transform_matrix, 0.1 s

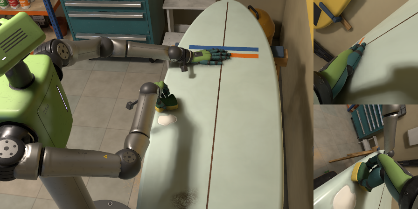R 421 298 914, 37 15 -92, -37 93 0, 34, tips 16 16 126, 21 66 126, 4 64 126, -13 60 122, -28 58 109. L 637 592 832, 44 11 -89, -87 -22 -45, 30, tips 55 -104 74, 27 -144 96, 4 -154 101, -18 -144 95, -40 -123 85. Camera 625 -769 2075, -14 66 -73, 99 10 -10
right matrix: -0.853 -0.369 0.369 0.421 -0.338 0.929 0.149 0.298 -0.398 0.003 -0.917 0.914; gripper: 0.034; thumb: 0.016 0.016 0.126; index: 0.021 0.066 0.126; middle: 0.004 0.064 0.126; ring: -0.013 0.060 0.122; little: -0.028 0.058 0.109
left matrix: 0.245 -0.866 0.435 0.637 -0.970 -0.220 0.108 0.592 0.002 -0.449 -0.894 0.832; gripper: 0.030; thumb: 0.055 -0.104 0.074; index: 0.027 -0.144 0.096; middle: 0.004 -0.154 0.101; ring: -0.018 -0.144 0.095; little: -0.040 -0.123 0.085

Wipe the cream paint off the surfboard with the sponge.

right matrix: -0.855 -0.368 0.366 0.421 -0.338 0.930 0.147 0.293 -0.395 0.002 -0.919 0.911; gripper: 0.019; thumb: 0.015 0.028 0.124; index: 0.021 0.060 0.125; middle: 0.004 0.061 0.125; ring: -0.013 0.057 0.121
left matrix: 0.249 -0.880 0.404 0.634 -0.969 -0.224 0.109 0.591 -0.006 -0.418 -0.908 0.820; gripper: 0.027; thumb: 0.055 -0.103 0.076; index: 0.027 -0.141 0.100; middle: 0.003 -0.149 0.107; ring: -0.018 -0.142 0.097; little: -0.040 -0.122 0.086
